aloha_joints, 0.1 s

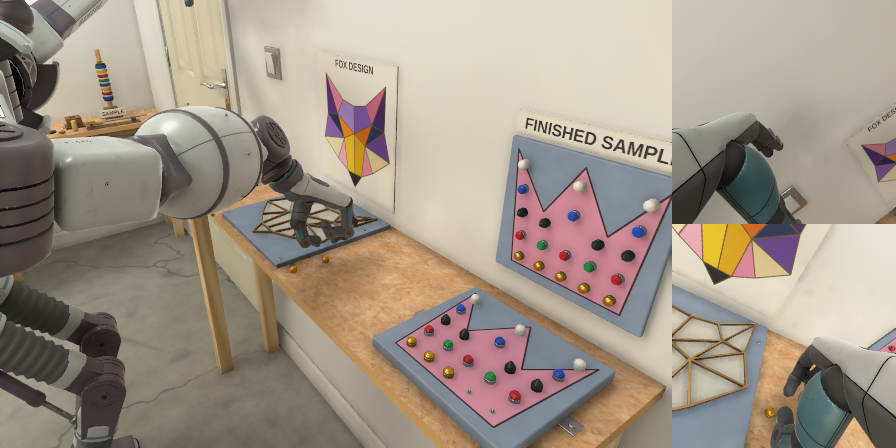R joints 116 87 -102 131 45 -60 67, 589 -405 882, 0 0 -100, 99 -16 0, 7, tips 24 39 133, 26 78 135, 9 54 93. L joints 149 47 -73 133 73 -101 80, 561 94 1345, 36 3 -93, -93 1 -36, 119, tips 22 14 152, 30 -130 154, 6 -130 154. Torso joints 409. Base. Camera 250 -1147 1346, 39 80 -46, 89 -45 -3
[2.606, 0.812, -1.266, 2.318, 1.279, -1.771, 1.403, 1.00, 0.022, 0.014, 0.152, 0.030, -0.130, 0.154, 0.006, -0.130, 0.154, 2.022, 1.511, -1.775, 2.278, 0.790, -1.046, 1.168, 0.06, 0.024, 0.039, 0.133, 0.026, 0.078, 0.135, 0.009, 0.054, 0.093, 0.409, 0.000, 0.000, 0.000]

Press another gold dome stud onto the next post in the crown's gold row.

[2.605, 0.812, -1.266, 2.317, 1.278, -1.771, 1.402, 1.00, 0.022, 0.014, 0.152, 0.030, -0.130, 0.154, 0.006, -0.130, 0.154, 2.004, 1.499, -1.781, 2.273, 0.766, -1.036, 1.189, 0.05, 0.024, 0.039, 0.134, 0.026, 0.077, 0.135, 0.009, 0.055, 0.093, 0.408, 0.000, 0.000, 0.000]
